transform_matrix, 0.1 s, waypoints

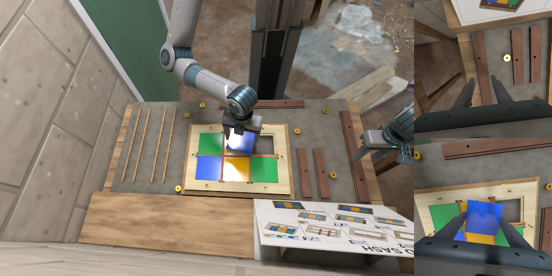R 495 -161 94, 0 -1 -100, 25 97 -1, 99. L 562 270 92, 0 0 -100, -1 -100 0, 49. Base. Camera 880 -162 881, -44 -15 -89, -8 99 -13
right matrix: -0.969 0.247 -0.002 0.495 0.247 0.969 -0.005 -0.161 0.001 -0.006 -1.000 0.094; gripper: 0.099
left matrix: 1.000 -0.009 0.000 0.562 -0.009 -1.000 0.002 0.270 0.000 -0.002 -1.000 0.092; gripper: 0.049
base: 0.000 0.000 0.000

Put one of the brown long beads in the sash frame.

right matrix: -0.999 0.053 0.002 0.494 0.053 0.999 -0.004 -0.091 -0.002 -0.004 -1.000 0.089; gripper: 0.089
left matrix: 1.000 -0.001 0.006 0.562 -0.001 -1.000 -0.001 0.270 0.006 0.001 -1.000 0.092
